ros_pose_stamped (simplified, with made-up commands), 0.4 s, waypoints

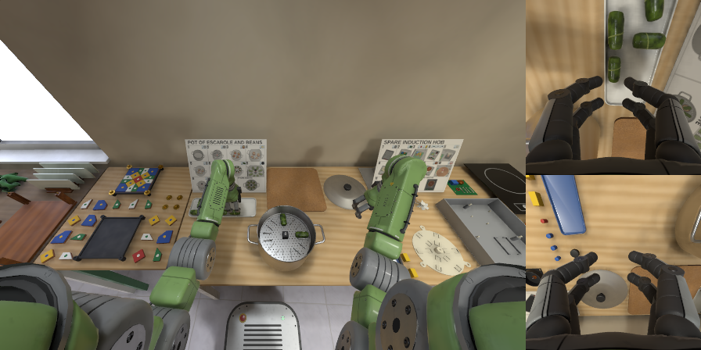R 455 -412 202, 0 0 -100, 0 100 0, 43, tips 18 -30 146, 18 30 146, -18 30 146, -18 -30 146. L 552 133 93, 0 -7 -100, 100 3 0, 30, tips 18 22 146, 18 -23 147, -18 -23 146, -18 22 146. Base. Head 0 49. Camera 111 -1 831, 65 0 -76, 0 -100 0
right_pose: {position: {x: 0.4546, y: -0.4122, z: 0.2019}, orientation: {x: 0.000, y: 1.000, z: 0.001, w: 0.000}}
right_gripper: {position: 0.0432}
right_thumb: {thumb_x: 0.0184, thumb_y: -0.0297, thumb_z: 0.1463}
right_index: {index_x: 0.0184, index_y: 0.0295, index_z: 0.1464}
right_middle: {middle_x: -0.0184, middle_y: 0.0295, middle_z: 0.1464}
right_ring: {ring_x: -0.0184, ring_y: -0.0296, ring_z: 0.1464}
left_pose: {position: {x: 0.5523, y: 0.1327, z: 0.0931}, orientation: {x: 0.697, y: 0.716, z: -0.024, w: 0.026}}
left_gripper: {position: 0.0296}
left_thumb: {thumb_x: 0.0181, thumb_y: 0.0224, thumb_z: 0.1465}
left_index: {index_x: 0.0184, index_y: -0.0232, index_z: 0.1467}
left_middle: {middle_x: -0.0184, middle_y: -0.0225, middle_z: 0.1462}
left_ring: {ring_x: -0.0184, ring_y: 0.0223, ring_z: 0.1460}
base: {forward: 0.0000, left: 0.0000, turn_left: 0.000}
head: {pan: 0.001, tilt: 0.861}

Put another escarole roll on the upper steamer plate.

right_pose: {position: {x: 0.4549, y: -0.4121, z: 0.2019}, orientation: {x: 0.000, y: 1.000, z: 0.001, w: 0.000}}
right_gripper: {position: 0.0436}
right_thumb: {thumb_x: 0.0184, thumb_y: -0.0299, thumb_z: 0.1463}
right_index: {index_x: 0.0184, index_y: 0.0304, index_z: 0.1462}
right_middle: {middle_x: -0.0184, middle_y: 0.0304, middle_z: 0.1462}
right_ring: {ring_x: -0.0184, ring_y: -0.0295, ring_z: 0.1463}
left_pose: {position: {x: 0.5518, y: 0.1435, z: 0.0283}, orientation: {x: 0.684, y: 0.729, z: -0.022, w: 0.027}}
left_gripper: {position: 0.0287}
left_thumb: {thumb_x: 0.0181, thumb_y: 0.0225, thumb_z: 0.1464}
left_index: {index_x: 0.0184, index_y: -0.0233, index_z: 0.1466}
left_middle: {middle_x: -0.0184, middle_y: -0.0218, middle_z: 0.1461}
left_ring: {ring_x: -0.0184, ring_y: 0.0224, ring_z: 0.1460}
base: {forward: 0.0000, left: -0.0001, turn_left: 0.000}
head: {pan: -0.002, tilt: 0.861}
